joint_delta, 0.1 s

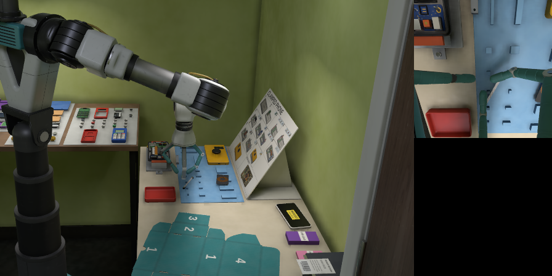R joints 53 61 -81 99 -112 70 -59, 424 -285 799, 0 0 -100, 17 -99 0, 30, tips 0 -23 167, 18 11 168, -18 11 168. Torso joints 461. Base. Camera -913 -1261 1677, 77 50 -39, 56 -82 4

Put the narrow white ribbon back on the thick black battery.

R500507506507506502592504t500498500i502501500m498501500 B500500500
